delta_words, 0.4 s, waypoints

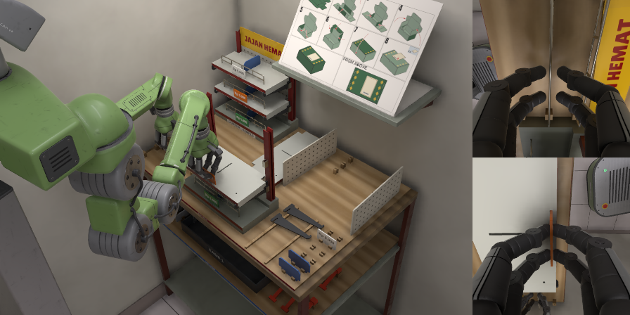R -156 1036 1179, 4 100 4, -73 6 -68, 0, tips 19 -6 146, 18 7 146, -18 6 146, -18 -6 146. L -298 1133 1427, 2 100 1, 74 -2 68, 12, tips 19 14 147, 18 -14 147, -18 -14 146, -18 15 147. Base. Camera 2062, -4 64 77, 100 6 0

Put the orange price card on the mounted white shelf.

R right 1 down 8 away 1 open 1t500524485i500466476m500465475r500534476 L right 0t500501500i500500500m500500501r500500500 B500500500
